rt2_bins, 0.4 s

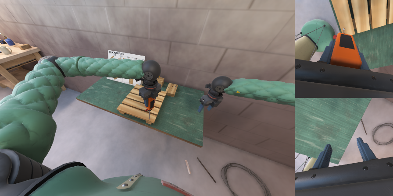R 604 -286 127, 0 0 -100, 39 -92 0, 61. L 516 68 221, 1 0 -100, 74 -68 1, 42. Base. Head 11 45. Camera 139 13 649, 69 13 -71, 18 -98 0

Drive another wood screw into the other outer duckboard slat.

0 128 128 128 128 128 128 113 128 128 127 128 128 128 181 128 128 128 128 128
